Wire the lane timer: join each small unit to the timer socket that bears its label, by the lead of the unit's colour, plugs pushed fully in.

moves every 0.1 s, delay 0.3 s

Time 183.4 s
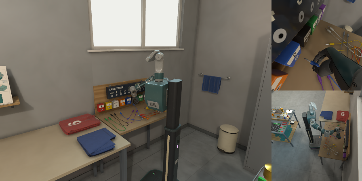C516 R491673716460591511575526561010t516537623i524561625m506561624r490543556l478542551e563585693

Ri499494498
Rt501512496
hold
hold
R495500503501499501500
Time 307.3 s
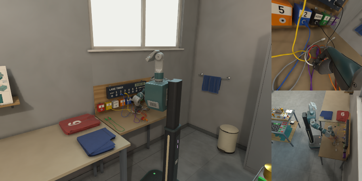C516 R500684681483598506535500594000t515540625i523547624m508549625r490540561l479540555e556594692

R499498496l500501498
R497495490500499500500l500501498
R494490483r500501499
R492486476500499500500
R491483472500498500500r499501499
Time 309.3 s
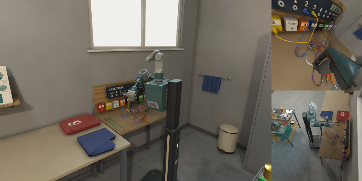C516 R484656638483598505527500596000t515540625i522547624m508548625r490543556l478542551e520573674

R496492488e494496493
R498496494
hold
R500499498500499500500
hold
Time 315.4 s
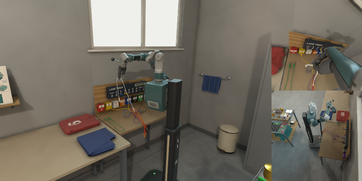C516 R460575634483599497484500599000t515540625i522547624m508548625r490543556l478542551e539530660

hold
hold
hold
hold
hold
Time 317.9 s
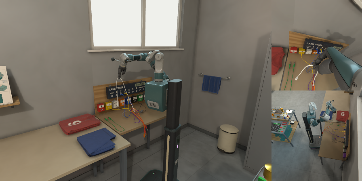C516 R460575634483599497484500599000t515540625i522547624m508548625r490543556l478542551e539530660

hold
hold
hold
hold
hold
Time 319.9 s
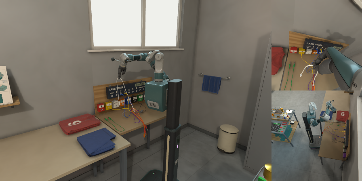C516 R460575634483599497484500599000t515540625i522547624m508548625r490543556l478542551e539530660

hold
hold
hold
hold
hold
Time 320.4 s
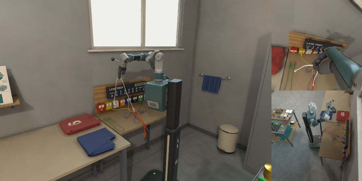C516 R460575634483599497484500599000t515540625i522547624m508548625r490543556l478542551e539530660

hold
hold
hold
hold
hold
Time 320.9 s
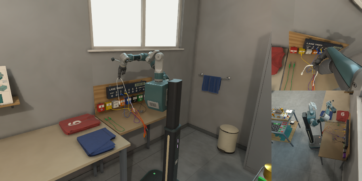C516 R460575634483599497484500599000t515540625i522547624m508548625r490543556l478542551e539530660

hold
hold
hold
hold
hold
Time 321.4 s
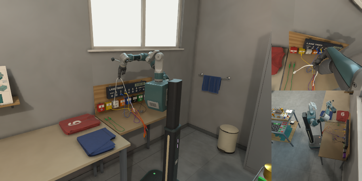C516 R460575634483599497484500599000t515540625i522547624m508548625r490543556l478542551e539530660

hold
hold
hold
hold
hold
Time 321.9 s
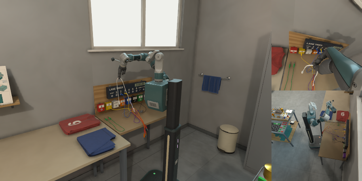C516 R460575634483599497484500599000t515540625i522547624m508548625r490543556l478542551e539530660

hold
hold
hold
hold
hold
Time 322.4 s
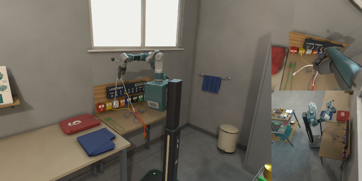C516 R460575634483599497484500599000t515540625i522547624m508548625r490543556l478542551e539530660

hold
hold
hold
hold
hold
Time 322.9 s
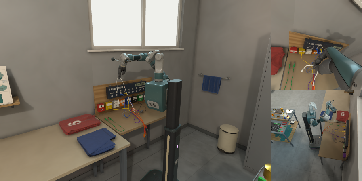C516 R460575634483599497484500599000t515540625i522547624m508548625r490543556l478542551e539530660

hold
hold
hold
hold
hold
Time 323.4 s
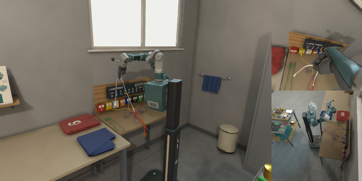C516 R460575634483599497484500599000t515540625i522547624m508548625r490543556l478542551e539530660

hold
hold
hold
hold
hold
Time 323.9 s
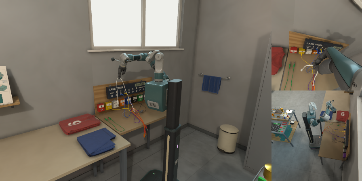C516 R460575634483599497484500599000t515540625i522547624m508548625r490543556l478542551e539530660

hold
hold
hold
hold
hold
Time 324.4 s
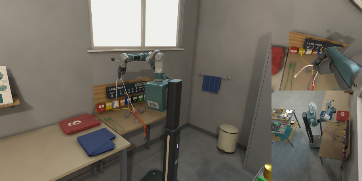C516 R460575634483599497484500599000t515540625i522547624m508548625r490543556l478542551e539530660

hold
hold
hold
hold
hold
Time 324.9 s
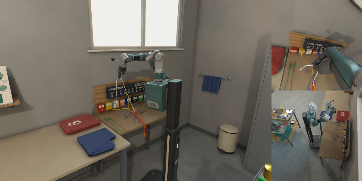C516 R460575634483599497484500599000t515540625i522547624m508548625r490543556l478542551e539530660

hold
hold
hold
hold
hold
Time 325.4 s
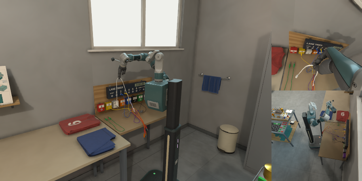C516 R460575634483599497484500599000t515540625i522547624m508548625r490543556l478542551e539530660

hold
hold
hold
hold
hold
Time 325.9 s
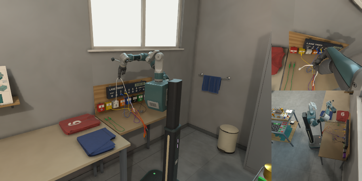C516 R460575634483599497484500599000t515540625i522547624m508548625r490543556l478542551e539530660

hold
hold
hold
hold
hold
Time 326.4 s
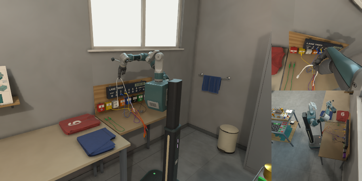C516 R460575634483599497484500599000t515540625i522547624m508548625r490543556l478542551e539530660

hold
hold
hold
hold
hold
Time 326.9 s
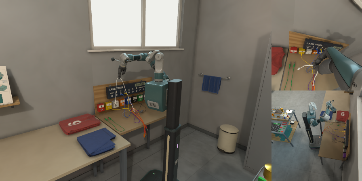C516 R460575634483599497484500599000t515540625i522547624m508548625r490543556l478542551e539530660

hold
hold
hold
hold
hold
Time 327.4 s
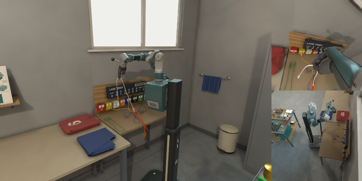C516 R460575634483599497484500599000t515540625i522547624m508548625r490543556l478542551e539530660

hold
hold
hold
R497503501
R494507504
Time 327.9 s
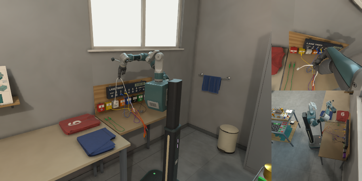C516 R460575634483599497484500599000t515540625i522547624m508548625r490543556l478542551e539530660

R491511508
R489514511
R488517512500499500500
R487517512
R488516512
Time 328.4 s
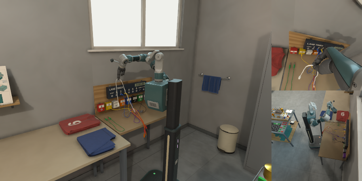C516 R457579638483599497485500599000t515540625i522547624m508548625r490543556l478542551e537533662

R488516511
R488516511500499501500e495508504
R488517511
R489517512
R490518511
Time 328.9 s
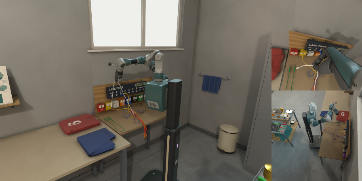C516 R450588645483599497483500599000t515540625i522547624m508548625r490543556l478542551e533538664

R490519511
R490519510
R491519510500499500500
R491520509
R491520509
